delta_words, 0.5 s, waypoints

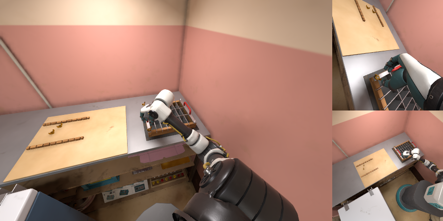R -93 489 490, 1 100 4, -82 -2 57, 28, tips 15 25 124, 24 68 125, 6 68 125, -10 41 65, -22 39 58. Base. Head -45 38. Camera 630, 1 64 77, 100 -2 0

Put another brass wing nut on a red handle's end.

R right 1 up 6 near 2 tipaway 0 open 1t500500500i500500500m500500500r500499502l501500501 B503499507
